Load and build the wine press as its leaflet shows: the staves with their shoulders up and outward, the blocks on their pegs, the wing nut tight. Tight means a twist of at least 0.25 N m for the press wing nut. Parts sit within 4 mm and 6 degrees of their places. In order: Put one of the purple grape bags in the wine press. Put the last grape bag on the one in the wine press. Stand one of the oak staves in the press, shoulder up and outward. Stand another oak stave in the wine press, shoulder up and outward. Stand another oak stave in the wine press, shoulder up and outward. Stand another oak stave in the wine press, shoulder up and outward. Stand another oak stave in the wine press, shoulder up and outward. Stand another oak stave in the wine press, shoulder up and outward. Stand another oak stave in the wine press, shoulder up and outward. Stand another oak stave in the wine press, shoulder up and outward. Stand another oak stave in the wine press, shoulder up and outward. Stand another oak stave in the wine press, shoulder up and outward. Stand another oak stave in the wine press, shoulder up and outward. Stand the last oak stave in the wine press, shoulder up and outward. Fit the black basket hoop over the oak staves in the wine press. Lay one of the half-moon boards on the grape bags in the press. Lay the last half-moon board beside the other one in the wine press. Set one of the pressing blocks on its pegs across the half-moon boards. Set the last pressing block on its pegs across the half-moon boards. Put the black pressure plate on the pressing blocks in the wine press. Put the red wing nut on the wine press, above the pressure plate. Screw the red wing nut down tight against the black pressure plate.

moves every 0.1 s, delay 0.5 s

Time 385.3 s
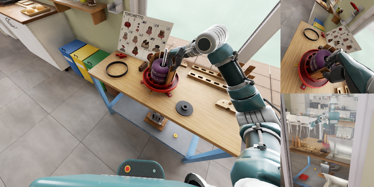C554 R539593358500600501453499588005t515537625i524557625m507557626r490543556l478542551e596586282

hold
Rt501508498i499497499m499496499
R499501499t500503500i500499500m500499500
Rt500499500i500501500m500501500
Rt500499500i500501500
R499498499t500498499i500502499m500502499
R499492499t500498500i500503500m500503500
R500484499t500494500i500506500m500506500r500499501l500499501
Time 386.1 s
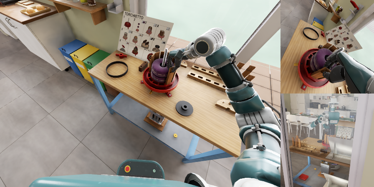C554 R539595358500600502454499589005t515537625i524557625m507557626r490543556l478542551e596587281

R504473501500502500500t500492500i500508501m500508500r500500503
R512467503500504500500i500505500r500498506l500499504
R530477508500510500500r500499504l501497505
R548493513500515500500r500497504l501498506
R558504516500518500500r500498504
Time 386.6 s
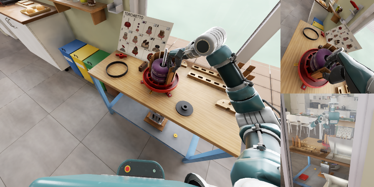C554 R539594358500600501454499589011t515534625i524560625m507560626r490543556l478542551e596587281

R559506517500518500500l500501503
R559506517500518500500r500500502l501500502
R558506516500518500500r500501501
R558506516500519499500r500501501
R558505516500519499500
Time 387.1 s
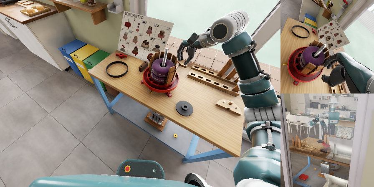C554 R554584363500600501469499595025t515527625i524566625m507567625r490540563l478539557e599581282

R558505516500518499500
R559505517500518500500
R558506517500518500500
R558505517500518499500
R558506516500518499500
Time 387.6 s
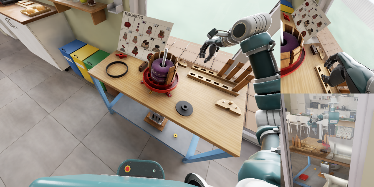C554 R585588372500600500501500600025t515527625i524567625m507567625r490540566l479539560e603579277

R556506516501518499500
R551507514501517499500
R542508512501514499500
R525510507501508499500
R509511503
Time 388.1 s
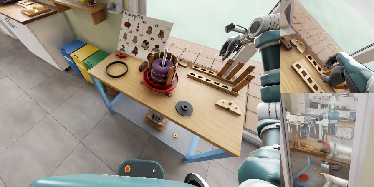C554 R616591380499600499533501594025t515527625i524567625m507567625r490540566l479539560e602574280

R500508500500501499500
hold
hold
hold
hold
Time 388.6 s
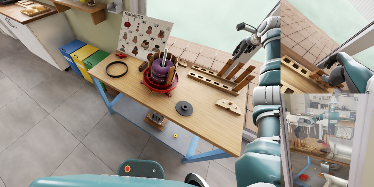C554 R638597386498600500554501584025t515527625i524567625m507567625r490540566l479539560e596566289

hold
R498502499t500506500i500496500m499494500
R498507499501501499500
R497513499t500506500i500495500m500494500
R498517498500501500500t500506500i500495500m500494500
R498515498t500505500i500495500m500494500
R498510498t500506500i500495500m500494500
